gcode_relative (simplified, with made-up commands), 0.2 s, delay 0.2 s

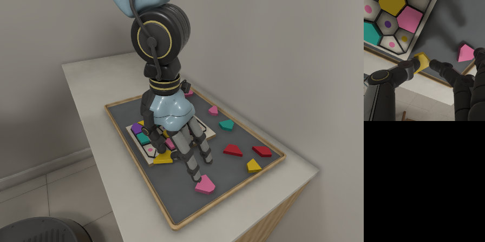R 634 -135 87, 0 0 -100, 52 -85 0, 17, tips 0 -20 176, 30 99 175, 0 20 178, -30 99 175. Camera 508 -448 444, 37 70 -62, 89 -45 2

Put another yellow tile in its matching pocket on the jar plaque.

G91 G1 X3.3 Y15.7 Z-4.6 A0.1 B0.1 C7.3 S1.7
